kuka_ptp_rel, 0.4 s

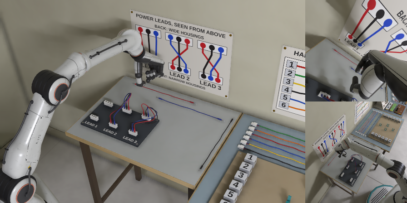R joints -15 37 63 -22 63 -18, 776 195 911, -15 -14 -98, 95 27 -19, 5, tips 24 47 155, 26 86 157, 9 62 105, -14 57 94, -30 55 85. Torso joints 380. Base. Camera -67 -1007 2030, 45 62 -64, 78 -62 -6

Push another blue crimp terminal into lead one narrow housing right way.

PTP_REL {A1 9.31, A2 6.48, A3 -3.19, A4 28.57, A5 -9.62, A6 -15.50}
GRIP(4.8)
